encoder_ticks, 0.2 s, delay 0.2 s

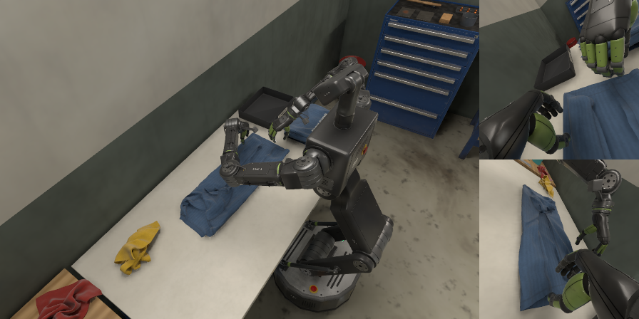R joints 93 64 -118 130 54 -33 29, 376 -151 98, 4 4 -100, 61 79 5, 41, tips 15 19 124, 21 75 125, 4 75 125, -13 75 122, -28 78 110. L joints 67 18 -75 78 78 -53 -17, 532 -53 100, 3 -6 -100, -34 94 -7, 41, tips 15 -19 124, 21 -75 125, 4 -75 125, -12 -76 122, -28 -78 109. Torso joints 437. Base. Camera -262 954 1294, 44 -53 -73, -80 -59 -6
3105,2774,708,3525,2663,1675,2378,41,15,19,124,21,75,125,4,75,125,-13,75,122,-28,78,110,2815,2252,1196,2935,2937,1448,1855,41,15,-19,124,21,-75,125,4,-75,125,-12,-76,122,-28,-78,109,437,0,0,2048

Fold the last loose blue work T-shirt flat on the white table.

3171,2740,633,3474,2947,1737,2009,40,15,20,124,21,75,125,4,75,125,-13,76,122,-28,77,110,2827,2145,1202,2797,3003,1409,1703,42,15,-19,124,21,-74,125,4,-76,125,-12,-76,122,-28,-79,109,436,0,0,2048
